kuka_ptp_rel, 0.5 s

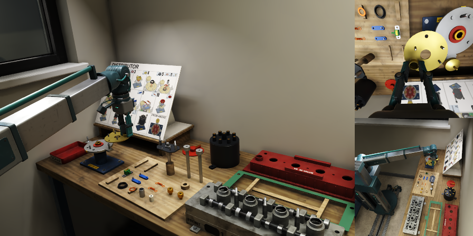R joints 74 96 168 168 0 -96 17, 265 -763 148, 0 0 -100, 100 -2 0, 23. Torso joints 654. Base. Camera -609 -66 587, 62 -71 -34, -77 -63 -8

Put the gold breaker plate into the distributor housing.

PTP_REL {A1 -4.87, A2 -1.55, A3 -1.4, A4 -1.4, A5 -0.40, A6 1.64, A7 4.34}
GRIP(14.7)
